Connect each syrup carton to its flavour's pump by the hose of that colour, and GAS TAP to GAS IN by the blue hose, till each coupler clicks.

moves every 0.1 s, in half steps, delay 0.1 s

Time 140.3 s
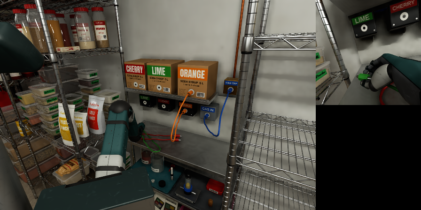C522 R451659535450548572574481564015t516532624i524563626m507561625e455576421

R515432471504512537500m499493497
R516430472505512538500
R519430472505512538500
R520432470505512538500
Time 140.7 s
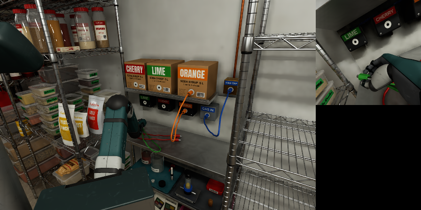C522 R454645529446532578582499557015t516532624i524563625m506561625e455567413

R524434468508514537500
R528438465508514537500
R533442464508514537500
R534442462508514537500
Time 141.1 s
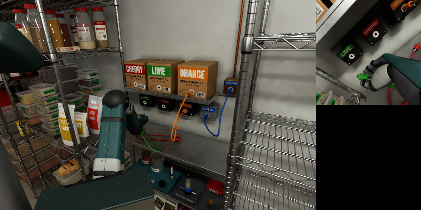C522 R461629522449511585585522548015t516532624i524563625m506561625e456557401

R535442460509514536500
R535444460509514536500
R537444461511514537500
R539444462511514537500
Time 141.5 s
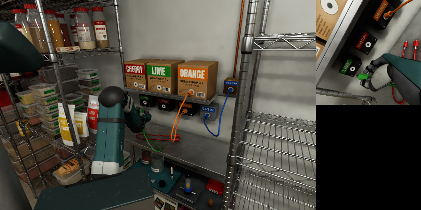C522 R467619514455495589582538543015t516532624i524563625m506561625e457552394

R540446463511514537500
R543448463511514537500
R543448463512514535500
R545448464512514535500
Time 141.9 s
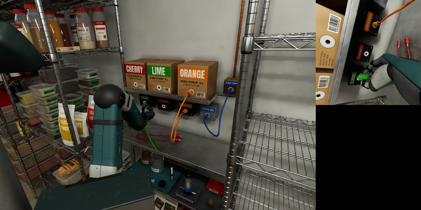C522 R477605506470476592572557539015t516532624i524563625m506561625e457547381

R545448464512514535500
R547446463514514536500t502515496
R547444463514514536500
R545438466513512533500
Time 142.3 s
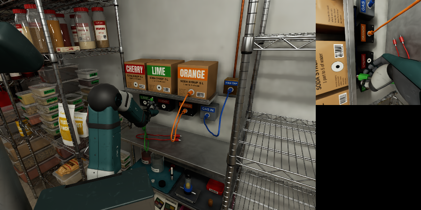C522 R486595499484463591561569539015t516532624i524563625m506561625e456545373

R544432468514512531500t502516495i499490497m500491496
R542426472514512527500t502513496i499491498m500493497
R541424473514510524500
R539420477511510521500t502515495i498490497m500492496
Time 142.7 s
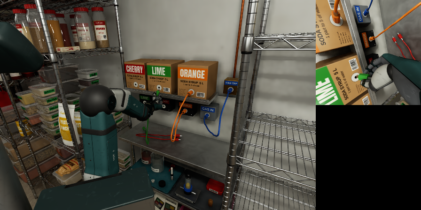C522 R495581493501452588549577541015t516532624i524563626m506562626e454543363

R537418480509508519500t502517494i498489496m500491495
R531416483509508517500t502519493i498488496m499490495
R526414488507506511500
R520412493506504506500
